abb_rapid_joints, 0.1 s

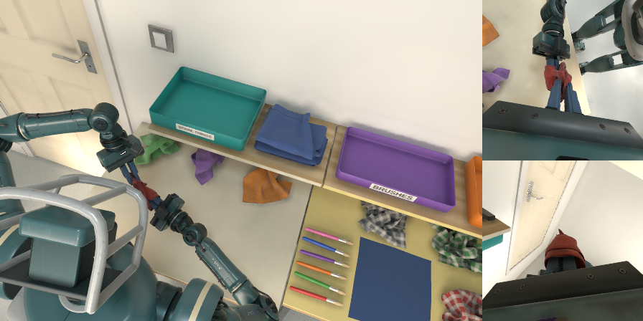R joints 25 26 -58 116 -93 11 -88, 376 109 217, 28 95 14, -72 31 -63, 4. L joints 112 47 -90 113 126 -87 -50, 356 117 326, -16 -29 -94, -88 47 0, 8. Torso joints 325. Base. Camera -83 -305 1167, 59 14 -80, 33 -94 7
T_ROB_R: MoveAbsJ [25.2,25.9,-57.6,115.9,-93.2,11.0,-88.1], vmax, fine, tool0;
T_ROB_R: g_MoveTo 3.8;
T_ROB_L: MoveAbsJ [112.5,47.1,-89.8,112.6,126.0,-87.0,-50.2], vmax, fine, tool0;
T_ROB_L: g_MoveTo 8.4;
Set_torso [324.9];
Set_base [0.0,0.0,0.0];

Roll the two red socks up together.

T_ROB_R: MoveAbsJ [25.3,26.0,-58.0,116.0,-95.1,10.4,-94.6], vmax, fine, tool0;
T_ROB_R: g_MoveTo 0.0;
T_ROB_L: MoveAbsJ [112.4,47.3,-89.9,113.2,125.4,-86.5,-50.0], vmax, fine, tool0;
T_ROB_L: g_MoveTo 7.6;
Set_base [0.0,-0.2,0.0];
